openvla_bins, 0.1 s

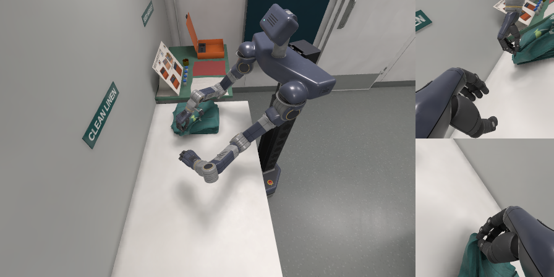R -156 -62 1234, -1 65 76, -86 38 -34, 0, tips 16 47 121, 24 56 125, 4 54 125, -13 50 122, -28 52 110. L -95 119 1022, -23 32 92, 61 78 -12, 44, tips 15 -18 124, 21 -76 125, 4 -76 125, -13 -77 122, -28 -79 109. Base. Camera 1030, -5 -62 -78

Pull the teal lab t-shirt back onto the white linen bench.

131 134 126 128 126 124 0 128 128 128 128 128 128 128 128 128 128 128 128 128 128 128 129 130 125 128 129 129 115 128 128 128 128 128 128 128 128 128 128 128 128 128 128 128 128 128 128
